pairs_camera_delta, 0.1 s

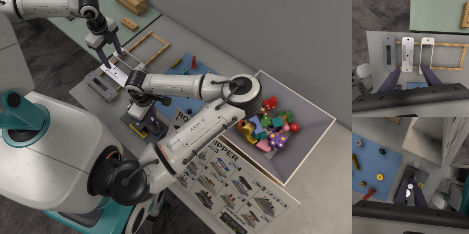R -94 11 902, 7 42 90, -47 81 -35, 20. L -265 -249 986, 7 42 90, 53 -78 33, 70. Base. Camera 900, -7 -42 -90

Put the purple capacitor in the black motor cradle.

R: position x=+0 y=+1 z=+3 grip=-20
